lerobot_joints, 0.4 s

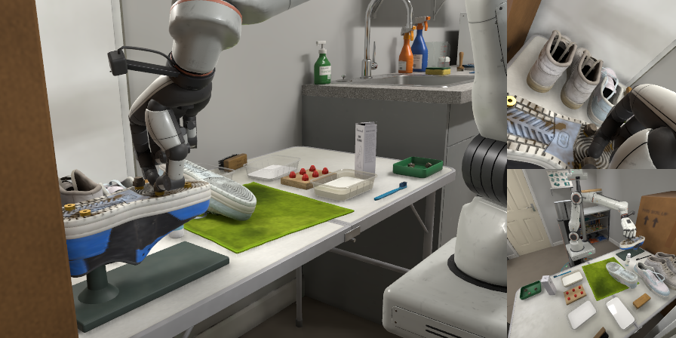R joints -59 7 102 -63 76 68, 449 402 858, 3 -2 -100, 97 -23 3, 1, tips 25 50 154, 26 82 157, 9 63 93, -14 58 83, -31 58 75. Torso joints 282. Base. Camera -164 844 1072, 66 -71 -24, -73 -68 -3
{"j1.pos": -59.2, "j2.pos": 7.5, "j3.pos": 102.4, "j4.pos": -63.0, "j5.pos": 75.9, "j6.pos": 67.8, "grip.pos": 1, "thumb_x.pos": 24.6, "thumb_y.pos": 49.8, "thumb_z.pos": 154.4, "index_x.pos": 25.6, "index_y.pos": 82.0, "index_z.pos": 156.6, "middle_x.pos": 9.2, "middle_y.pos": 62.9, "middle_z.pos": 92.8, "ring_x.pos": -13.6, "ring_y.pos": 58.1, "ring_z.pos": 83.1, "little_x.pos": -30.6, "little_y.pos": 58.4, "little_z.pos": 75.1, "t1.pos": 282.1, "forward.pos": 0.0, "left.pos": 0.0, "turn_left.pos": 0.0}

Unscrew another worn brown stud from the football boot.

{"j1.pos": -50.7, "j2.pos": -2.1, "j3.pos": 113.4, "j4.pos": -40.2, "j5.pos": 42.6, "j6.pos": 35.2, "grip.pos": 0, "thumb_x.pos": 24.6, "thumb_y.pos": 56.8, "thumb_z.pos": 151.4, "index_x.pos": 26.6, "index_y.pos": 74.5, "index_z.pos": 153.1, "middle_x.pos": 9.2, "middle_y.pos": 63.2, "middle_z.pos": 91.2, "ring_x.pos": -14.3, "ring_y.pos": 60.6, "ring_z.pos": 80.8, "little_x.pos": -30.6, "little_y.pos": 58.4, "little_z.pos": 74.2, "t1.pos": 282.0, "forward.pos": -0.1, "left.pos": 0.1, "turn_left.pos": 0.0}
